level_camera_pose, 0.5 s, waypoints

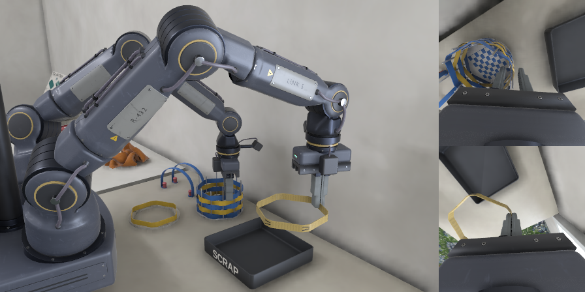R 208 375 773, 0 100 0, 98 0 19, 0. L 21 493 1071, 0 100 0, 12 0 -99, 27. Base. Camera 576, 0 31 95, 100 1 0
R552594443500600500598500519000 L505623518500600500512500401027 B500500500

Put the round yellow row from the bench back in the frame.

L497610516500600500505500400027
